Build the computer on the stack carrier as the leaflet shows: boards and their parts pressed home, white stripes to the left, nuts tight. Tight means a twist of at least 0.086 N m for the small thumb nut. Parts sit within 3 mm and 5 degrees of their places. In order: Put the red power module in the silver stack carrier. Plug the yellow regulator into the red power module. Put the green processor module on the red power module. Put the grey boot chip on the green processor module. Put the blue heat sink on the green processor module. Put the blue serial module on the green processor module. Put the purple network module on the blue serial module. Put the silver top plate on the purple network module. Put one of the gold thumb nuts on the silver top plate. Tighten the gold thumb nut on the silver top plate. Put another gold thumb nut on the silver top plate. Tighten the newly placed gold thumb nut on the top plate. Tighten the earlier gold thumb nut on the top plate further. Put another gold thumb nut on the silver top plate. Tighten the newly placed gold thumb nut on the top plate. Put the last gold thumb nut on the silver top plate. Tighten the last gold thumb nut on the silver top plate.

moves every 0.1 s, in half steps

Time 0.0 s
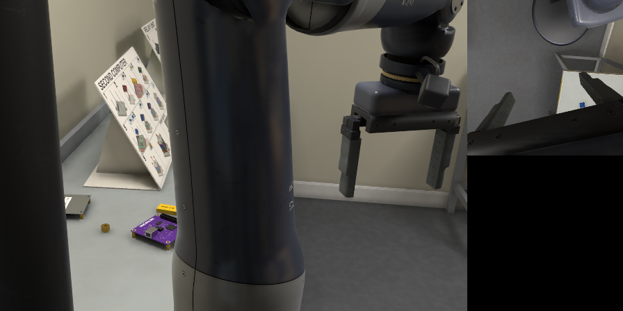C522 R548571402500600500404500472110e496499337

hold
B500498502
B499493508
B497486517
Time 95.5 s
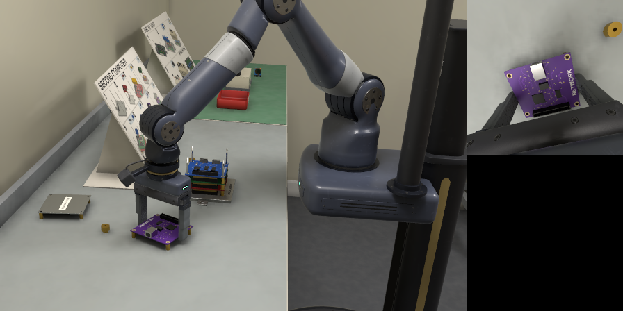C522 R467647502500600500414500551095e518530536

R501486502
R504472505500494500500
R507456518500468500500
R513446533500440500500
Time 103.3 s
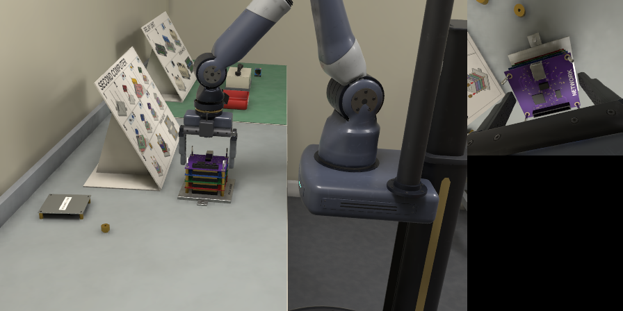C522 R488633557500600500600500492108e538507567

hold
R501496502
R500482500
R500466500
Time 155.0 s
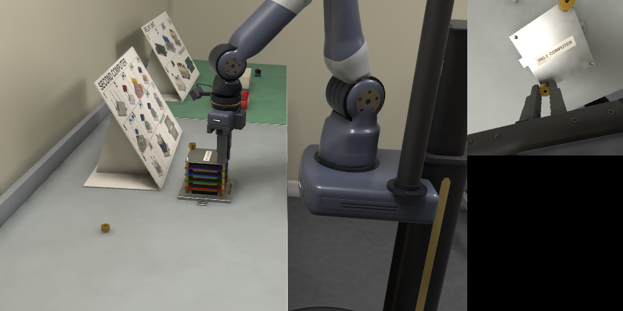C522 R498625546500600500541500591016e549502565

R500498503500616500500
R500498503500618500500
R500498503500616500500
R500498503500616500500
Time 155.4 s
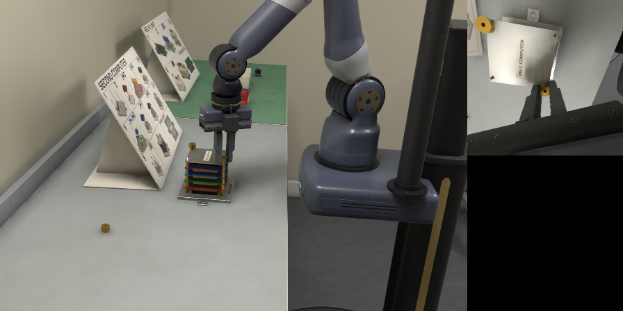C522 R498625547500600500597500526016e549502565

R500498503500614500500
R500498503500616500500
R500498503500616500500
R500498503500618500500
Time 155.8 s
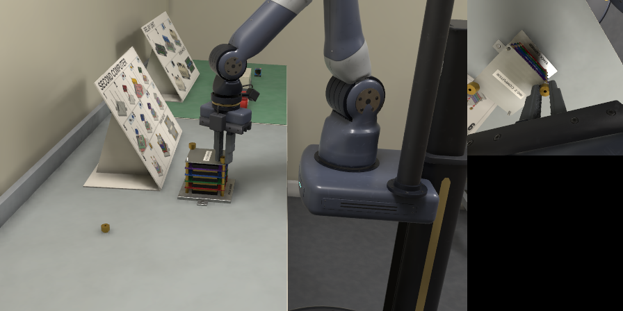C522 R498625547500600500581500442016e549502565

R500498503500618500500
R500498503500616500500
R500498503500618500500
R500498503500618500500
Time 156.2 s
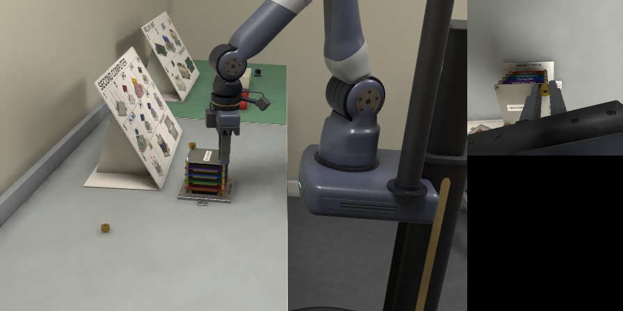C522 R498625546500600500506500400016e549502565

R500498503500618500500
R500498503500616500500
R498498504500618500500
R498498504500618500500
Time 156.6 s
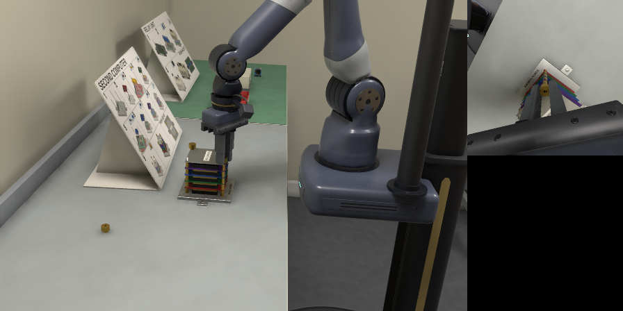C522 R498625546500600500427500431016e549502565

R498498504500618500500
R498498504500618500500
R500498503500616500500
R500498503500618500500
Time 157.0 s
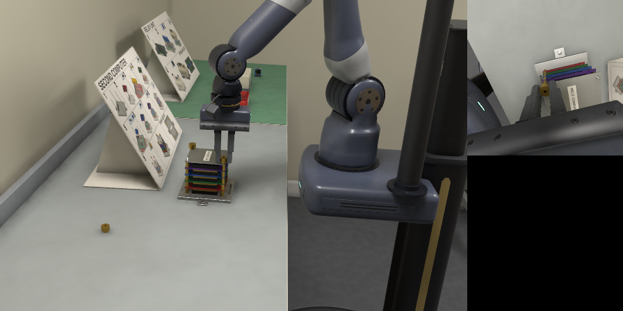C522 R498625546500600500400500503016e549502565

R500498503500616500500
R500498503500616500500
R500498503500608500500
R500498503500566500500
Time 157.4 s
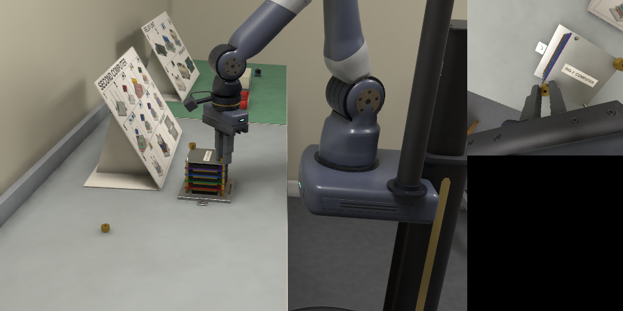C522 R498625546500600500441500581016e549502565

R500498503500524500500
hold
hold
R500498503500486500510
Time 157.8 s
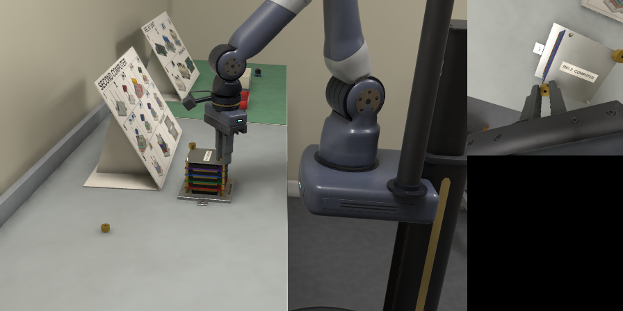C522 R498625546500600500444500583016e549502565

R500498503500466500508
R500498503500432500500
R501498502500400500500
R501498502500386500500
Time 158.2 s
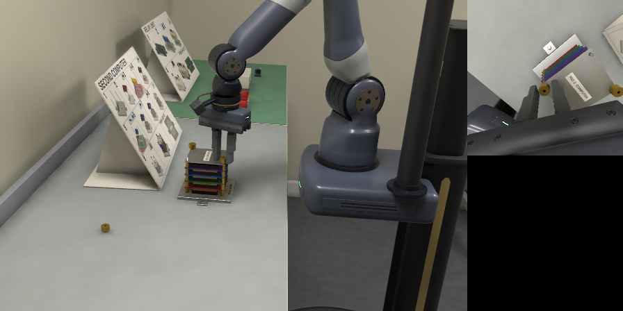C522 R498625547500600500407500538024e549502565

R501500502500384500500
R501500502500382500500
R501500502500382500500
R501498502500382500500
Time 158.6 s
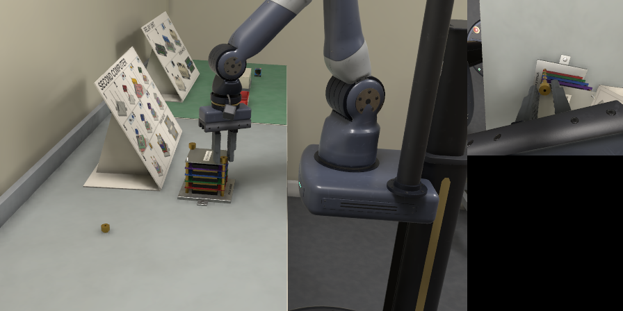C522 R498625547500600500408500461024e549502565

R501498502500384500500
R501500502499384498500
R501500502499384498500
R500500500500382500500
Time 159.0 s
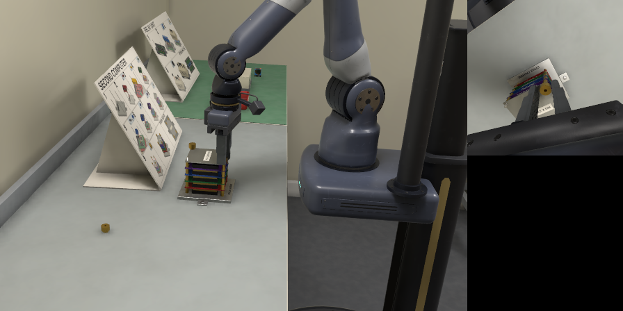C522 R498625547500600500483500401024e549502565

R500498500498380501500
R501498502500382500500
R500500503500382500500
R501500502500384500500
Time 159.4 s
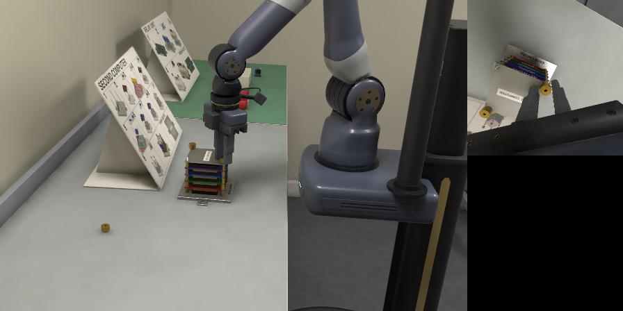C522 R498625547500600500567500426024e549502565

R501500502500384500500
R501498502500384500500
R501498502500382500500
R501500502498382501500
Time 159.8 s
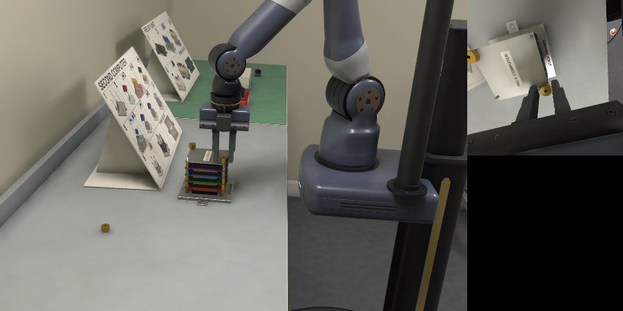C522 R498625547500600500600500506024e549502565

R501500502500382500500
R501498502500384500500
R500498500500382500500
R501500502500384500500
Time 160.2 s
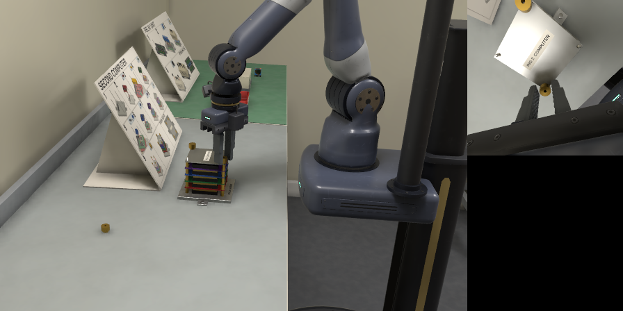C522 R498625547500600500558500581024e549502565

R501500502500390500500
R501500502498430501500
hold
R500498503500498500500
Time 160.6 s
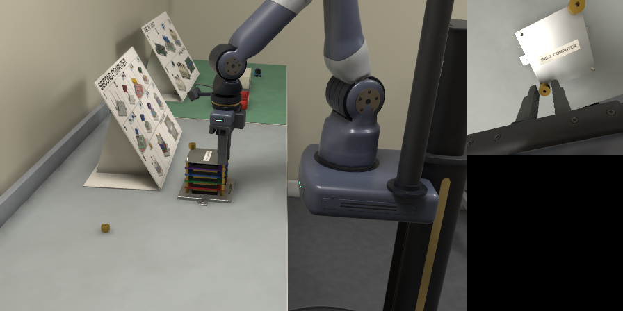C522 R498625547500600500520500598024e549502565

hold
R500500500500500500500
R500500500500502500485
R501500502500514500500
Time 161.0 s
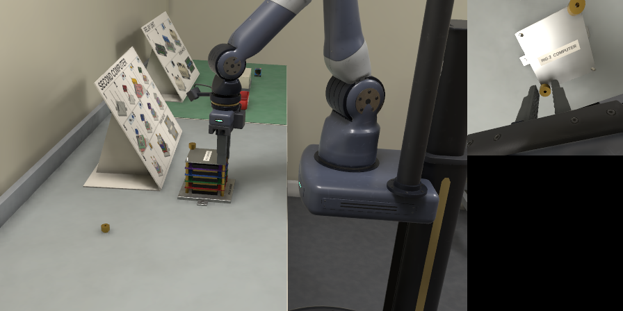C522 R497625547500600500522500598019e549502565

R501500502500532500500
R503500503500568500500
R503500503500600500500
R501500502500614500500
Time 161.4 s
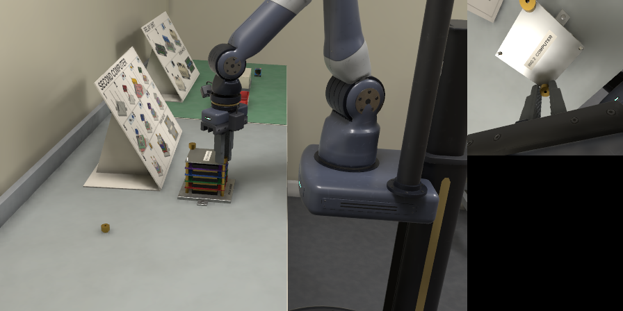C522 R498625547500600500572500569016e549502565

R501500502500618500500
R501498502500618500500
R500498500500618500500
R500498500500618500500
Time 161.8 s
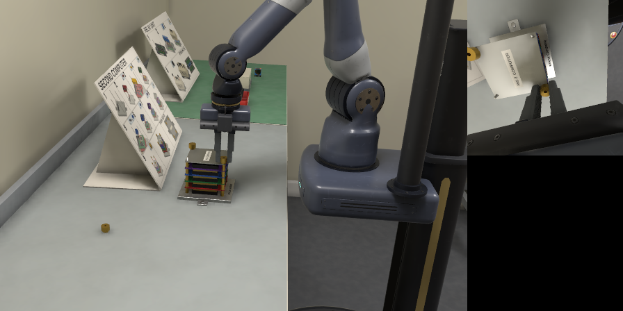C522 R498625547500600500599500487016e549502565

R500498500500618500500
R498498501500618500500
R497498500500616500500
R497498500500618500500
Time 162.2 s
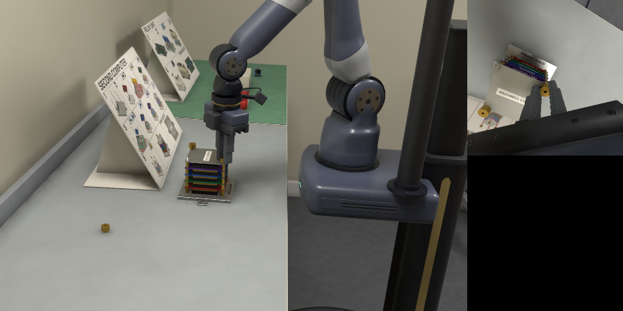C522 R498625547500600500552500415016e549502565

R497498500500618500500
R497498503500618500500
R497498503500616500500
R497498503500618500500
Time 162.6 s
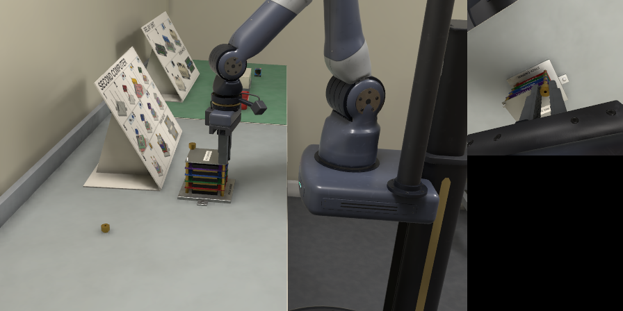C522 R498625546500600500466500406016e549502565

R497498503500616500500
R497498505500618500500
R497498505500620500500
R497498505501618502500
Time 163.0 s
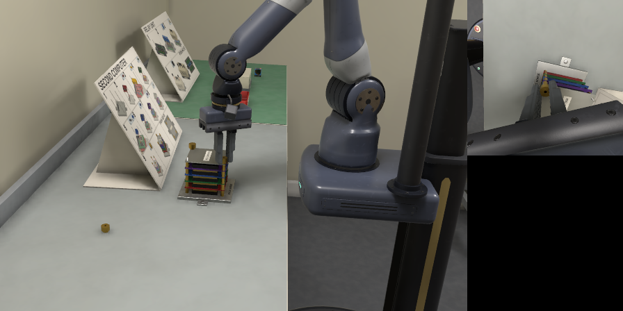C522 R498625546500600499409500458016e549502565

R498498507503618500500
R499498506502618499500
R499498506502618499500
R499498506502616499500
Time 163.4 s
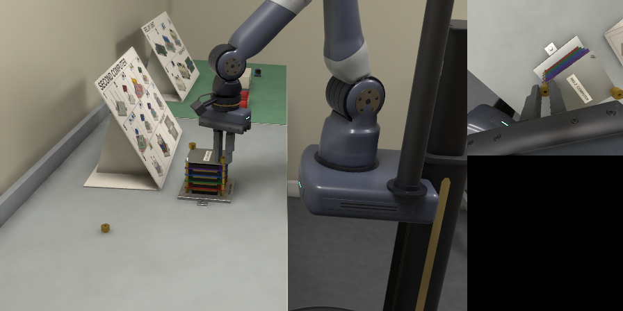C522 R498625546500600499416500555016e549502565

R501498507502608499500
R502498506502566499500
R502498506502524499500
hold
